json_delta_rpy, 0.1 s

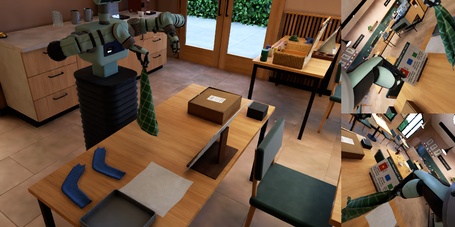R 483 -209 490, 14 0 -99, 90 42 12, 0, tips 10 41 103, 17 34 102, 2 45 108. L 482 70 489, 14 0 -99, -90 42 -13, 0, tips 12 -42 99, 21 -42 106, 3 -38 104. Base. Camera 1306 -1206 968, -48 72 -50, 83 56 2

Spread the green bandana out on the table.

{}
